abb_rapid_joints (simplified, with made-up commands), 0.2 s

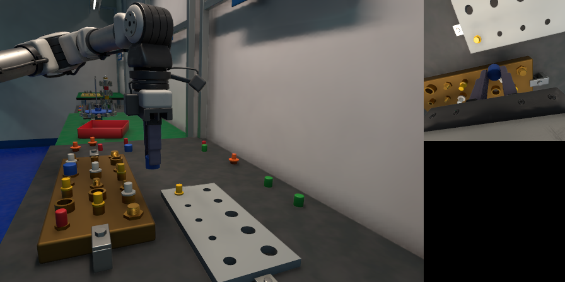R joints -55 103 77 125 72 93 111, 614 -66 111, 1 -1 -100, -4 -100 0, 25. Torso joints 584. Base. Camera 492 -553 256, 44 87 -23, 90 -44 3
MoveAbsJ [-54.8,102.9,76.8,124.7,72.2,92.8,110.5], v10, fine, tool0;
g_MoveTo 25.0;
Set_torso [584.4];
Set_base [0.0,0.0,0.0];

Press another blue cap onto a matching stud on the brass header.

MoveAbsJ [-50.4,103.9,76.7,128.2,71.0,91.0,102.7], v300, fine, tool0;
g_MoveTo 0.1;
